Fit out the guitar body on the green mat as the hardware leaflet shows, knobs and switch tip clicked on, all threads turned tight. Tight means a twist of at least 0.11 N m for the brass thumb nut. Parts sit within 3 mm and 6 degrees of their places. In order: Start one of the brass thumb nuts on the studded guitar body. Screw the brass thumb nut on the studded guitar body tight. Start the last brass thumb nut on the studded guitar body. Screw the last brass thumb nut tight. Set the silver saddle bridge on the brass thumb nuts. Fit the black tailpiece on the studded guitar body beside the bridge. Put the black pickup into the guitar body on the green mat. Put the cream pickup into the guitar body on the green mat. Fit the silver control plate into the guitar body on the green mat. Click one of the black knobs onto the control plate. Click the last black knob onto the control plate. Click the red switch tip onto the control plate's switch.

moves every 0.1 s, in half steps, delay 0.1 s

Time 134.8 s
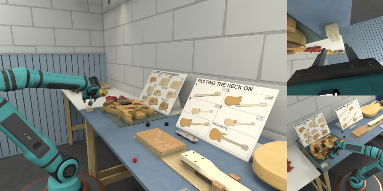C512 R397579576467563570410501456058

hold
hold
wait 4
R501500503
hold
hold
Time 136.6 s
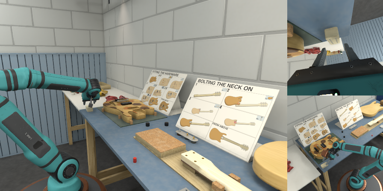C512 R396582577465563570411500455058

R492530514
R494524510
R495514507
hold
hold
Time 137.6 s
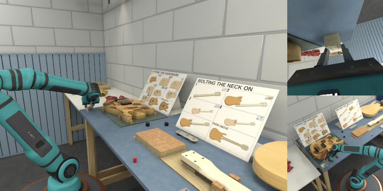C512 R395588580465563569411500455039

R500498500500500500490
R498498499500500500490
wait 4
R501482498
R501462498
R502438501500504500500
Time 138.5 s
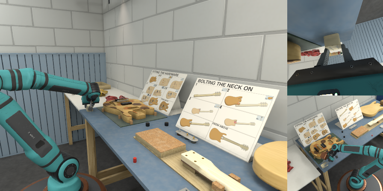C512 R395587580465563569411500455039

R506426500500510500500
R526424495502522501500
R553430486502534501500
R586440478502548501500
R612448471500558500500
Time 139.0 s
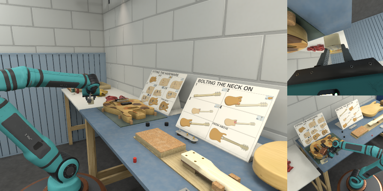C512 R400573579474563573406500467039

R630454465500564500500
R638462461499568497500
R641468458499570497500
R643474457499570497500
R644482455501572498500
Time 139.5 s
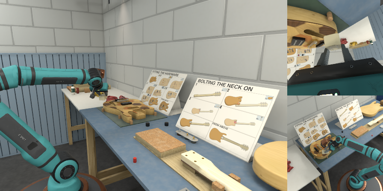C512 R427564571509563577401499512039

R647490454501572498500
R646496452501574498500
R646504450498574499500
R642512450498574499500
R635518452499570497500
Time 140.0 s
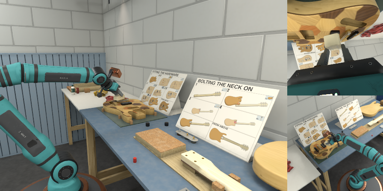C512 R456563561546563562420499560039

R616528457499560497500
R594534464501550498500
R561536475501534498500
R534534485
R513524494
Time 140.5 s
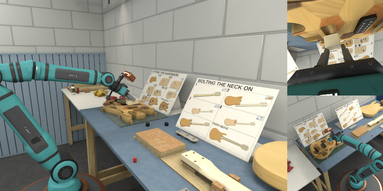C512 R477569553565563542447499585039

hold
hold
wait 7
R499496497
hold
hold
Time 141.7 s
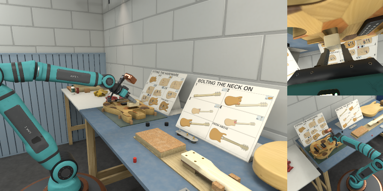C512 R478572553566563540448500586039

R498498499
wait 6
R498500499
R498504499
R499510497
R501512498
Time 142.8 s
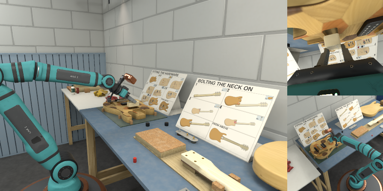C512 R478572553566563540448500586039

R501514498
R500512500
R498512499
R498512499
R498512499
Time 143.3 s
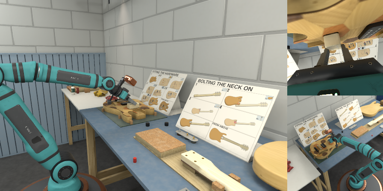C512 R478575553566563540448500586039

R500512500
R500512500
R498514499
R498514499
R498514499
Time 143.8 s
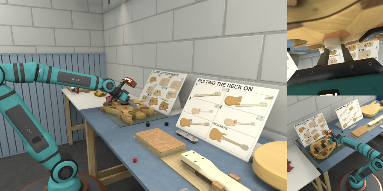C512 R478578553566563540448500586039

hold
hold
hold
R501500498500500500511
hold
hold
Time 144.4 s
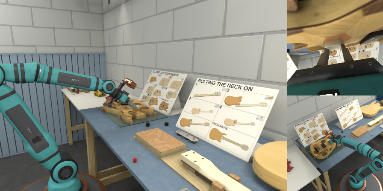C512 R478580553566563540448500586045

R498500499
hold
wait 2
R500482500
R501464498500502500500
R508446490500506500500
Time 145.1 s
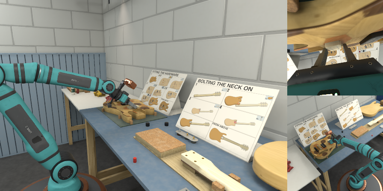C512 R478580553566563540448500586050

R518442475500512500500
R542452448501526498500
R566468420501540498500
R583482397499552497500
R594490386499558497500
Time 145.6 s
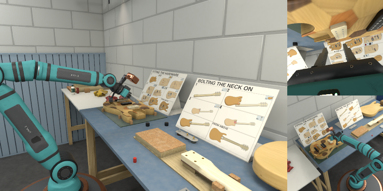C512 R483570546571563532459499591050

R597494379500560496500
R596494376500562496500
R596496376500562496500
R594500376500564496476
R594504376497564497500
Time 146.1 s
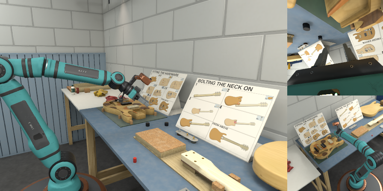C512 R503569522579562501499499600050

R592506375497564497500
R589508376497562497500
R587512375497562497500
R587516377497562497500
R586518379497564497500
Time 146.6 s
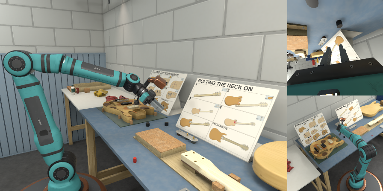C512 R522570497572560467542499591026

R585520381495562496500
R582524384495562496500
R571526395494556498500
R561528410496548499500
R542528437496534499500
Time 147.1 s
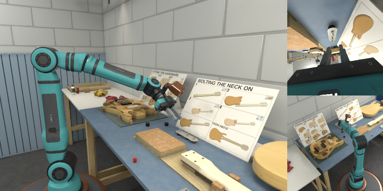C512 R539575473552559438576500565026

R524524460498522499500
R509516482
hold
hold
R498498499
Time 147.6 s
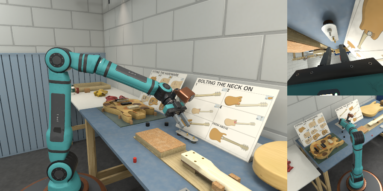C512 R545580464542558430586500551026

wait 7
R496496500
hold
hold
hold
hold
hold
R500506496
R501516492
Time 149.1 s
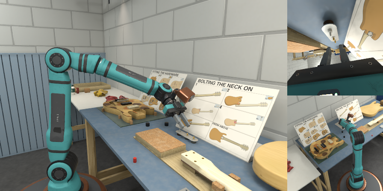C512 R545580464542558430586500551026

R505526487
R508532486
R508528486
R504522489
R500512494
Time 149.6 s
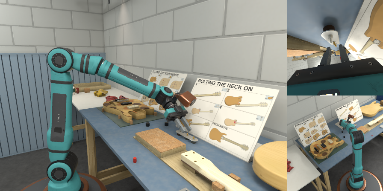C512 R546585461542558430586500551026

hold
R498500499
hold
R498498499500500500474
hold
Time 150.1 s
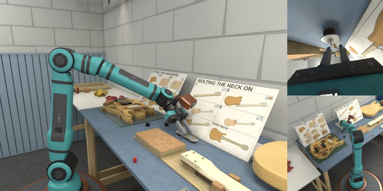C512 R547587460542558430586500551026

hold
hold
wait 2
R497478501
R497456501501498498500
R499426502501492498500
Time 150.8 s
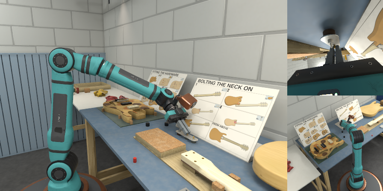C512 R547586460542558430586501551005

R496408505501484498500
R486404520500472500500
R469412540498460499500
R448426566498446499500
R431438589501436498500
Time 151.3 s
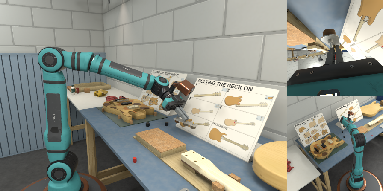C512 R545569464553558438576501565005

R416448605501428498500
R409454611503426499500
R406462614500424500500
R406466614502424501500
R407470612500428500500
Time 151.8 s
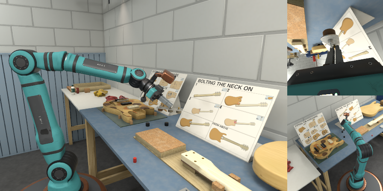C512 R528560486577558471535501594005

R410472609503430499500
R412474605503434499500
R413478601503434499500
R411482601502434501500
R407486605502430501500
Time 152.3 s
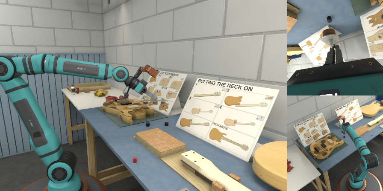C512 R510555508581557510487501599005

R401488611502426501500
R395488616502422501500
R390492616502420501500
R388498617502420501500
R386502616502418501500
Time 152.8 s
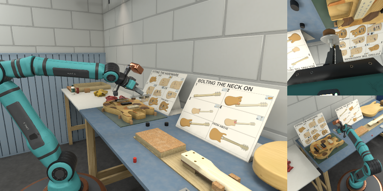C512 R489553531565558549439501579005

R384506616502418501500
R383510611501418503500
R384514609501418503500
R383516607501418503500
R381520606503418503500
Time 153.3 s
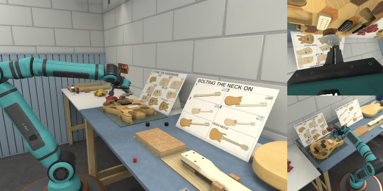C512 R466555555528558576406501534005

R383524602501418503500
R387534597501420503500
R395542588501426503500
R411556573501438503500
R431560555501452503500
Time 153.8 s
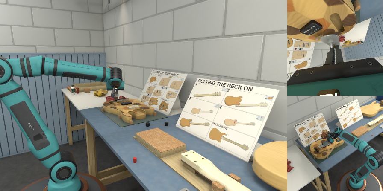C512 R443562575484558580402501480005

R457556533501470503500
R477546515
R490526503499494502500
hold
R498502499
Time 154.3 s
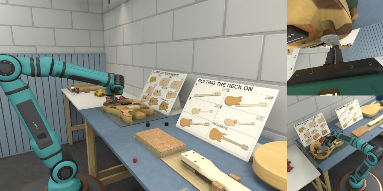C512 R436572581470558576407500463005

hold
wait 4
R499498497
R500498496
hold
hold
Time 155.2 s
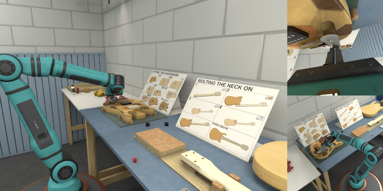C512 R436572581470558576407500463005

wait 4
R498500499
R501506498
R501510498
R501512498
R498512499
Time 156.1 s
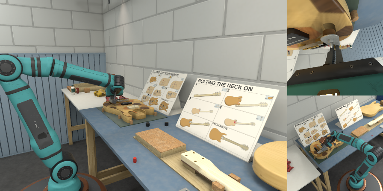C512 R437573581470558576407500463005

R498512499
R499512497
R499512497
R499512497
R498512499
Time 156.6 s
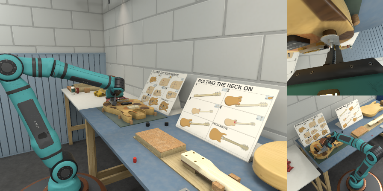C512 R437576581470558576407500463005

R498512499
R498512499
hold
R499502497
hold
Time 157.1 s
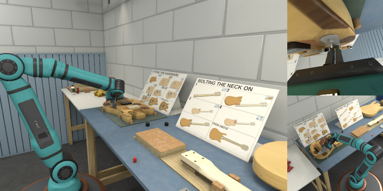C512 R437579581470558576407500463005

hold
R498498499
hold
hold
hold
R498498499500500500515
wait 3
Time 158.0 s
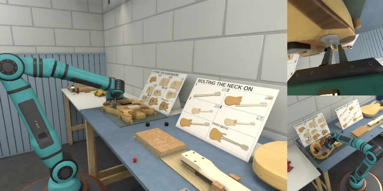C512 R437579581470558576407500463020

R499498497
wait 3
R499482497
R500466496500502500500
R507448488500508500500
R518444475498514499500
R544454448498530499500
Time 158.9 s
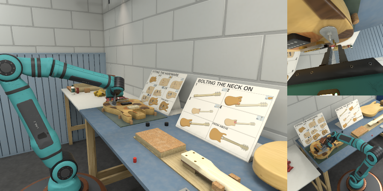C512 R437573580471558576406500465020

R567470421498546499500
R585486398500558500500
R594494386500566500500
R596498381498568499500
R597498377498570499500
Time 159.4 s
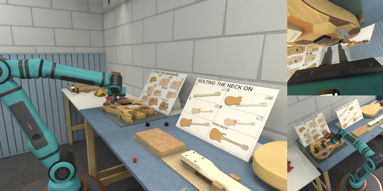C512 R452568562499558581400499499020

R600500376496570499500
R601502374496570499518
R599502373496570499500
R600504371498570499500
R599504369498570499500
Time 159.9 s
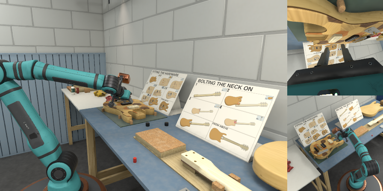C512 R472569537537559572411499546038

R597508368498570499500
R594520369498568499500
R590534374496564499500
R576556394498554499500
R555572419498542499500
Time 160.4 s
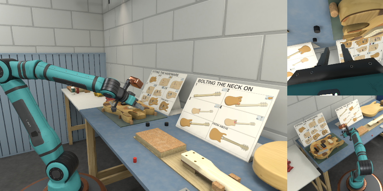C512 R492572510565560547442499581038

R532572450498526499500
R515558474
R504536491498506499500
hold
R498506499
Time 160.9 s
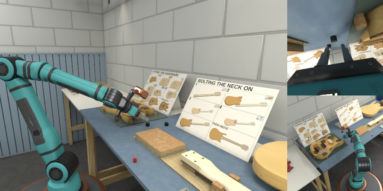C512 R497584502571560536455500589038

hold
hold
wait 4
R504506501
R507516503
R513528505
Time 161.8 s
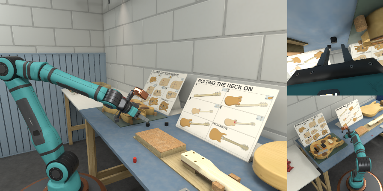C512 R497585502572560536455500589038

R517534507
R515532506
R511524504
R506514502
R502506501
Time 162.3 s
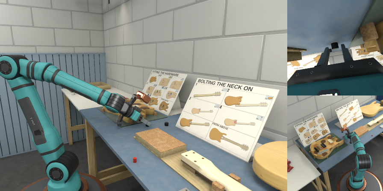C512 R500591504572560536455500589038

hold
hold
R498498499500500500462
hold
hold
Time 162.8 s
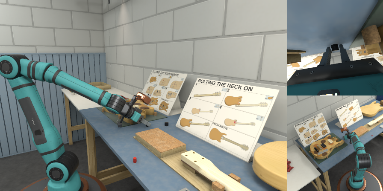C512 R501592504571560536455500589021

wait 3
R498480499
R498462499
R498438499500498500500
R495426502500496500500
R481424521500492500500
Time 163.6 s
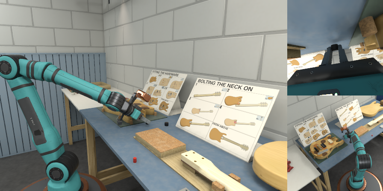C512 R501588504571560536455500589020

R464430542500488500500
R444440571500484500500
R429448588500482500500
R419456602500480500500
R414464606502478501500
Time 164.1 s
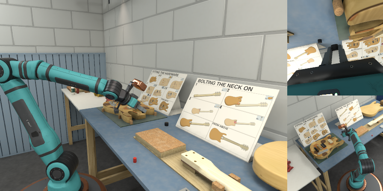C512 R493574514568561541448501585020

R413470608502478501500
R412474609502478501500
R412476609503476499500
R412480609502476501500
R412484609502476501500
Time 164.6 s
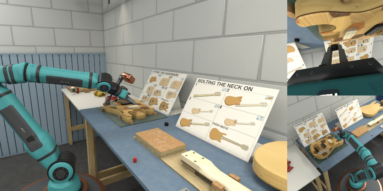C512 R476568536561560551436501577020

R415490608502478501500
R415494608502478501500
R415498606502476501500
R413500608502476501500
R411504611502476501500
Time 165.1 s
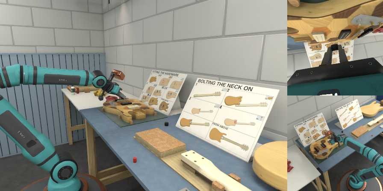C512 R459566559553560560425501566020

R411510613502476501500
R411516613502476501500
R416524605501476503500
R425530593501480503500
R443534568501484503500
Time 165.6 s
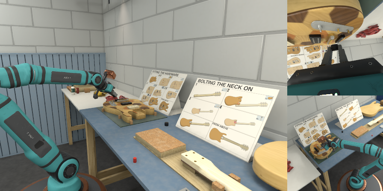C512 R441568581543560568415501553020

R464534544500490500500
R481524521
hold
hold
hold
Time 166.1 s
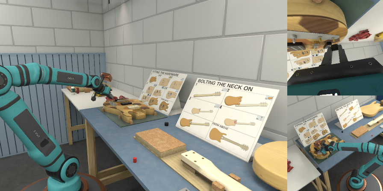C512 R434573590538560571412500547020

hold
hold
hold
R500500500
hold
hold
R500500500
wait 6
R500500500
R499506502
R499510502
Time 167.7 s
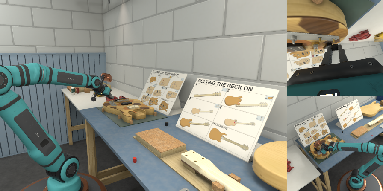C512 R434574591538560571412500547020

R499514502
R500514500
R500512500
R498512499
R500516500
